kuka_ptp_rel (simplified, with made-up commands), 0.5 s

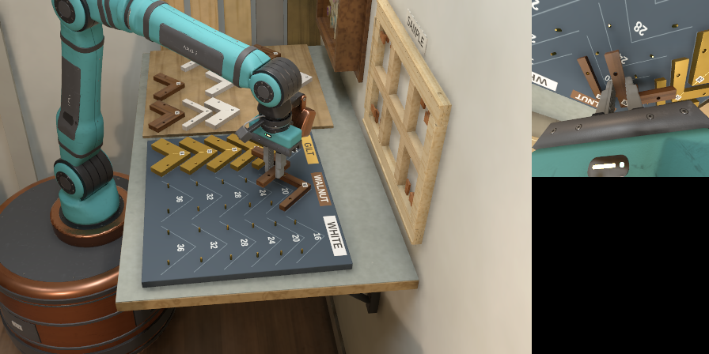R joints 48 10 89 0 81 -86, 529 -513 73, 0 0 -100, -62 78 0, 19. Camera 254 -1600 946, 18 76 -62, 97 -23 0

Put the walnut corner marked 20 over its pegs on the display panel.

PTP_REL {A1 1.12, A2 1.38, A3 -0.47, A4 -0.01, A5 -0.94, A6 -1.12}
GRIP(0.0)
